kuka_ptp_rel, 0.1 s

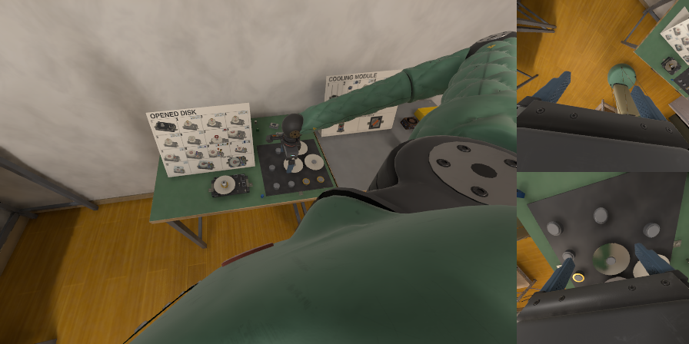R joints 80 78 -118 129 -118 63 -8, 474 -406 80, 0 0 -100, 92 -39 0, 110. L joints 160 77 -134 118 113 -106 38, 547 498 643, 0 0 -100, 0 -100 0, 110. Torso joints 870. Base. Head -32 58. Camera 117 -36 770, 45 -28 -85, -52 -85 0

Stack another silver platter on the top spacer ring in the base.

R: PTP_REL {A1 -0.81, A2 0.59, A3 -0.18, A4 -1.07, A5 -0.28, A6 -1.18, A7 -1.26}
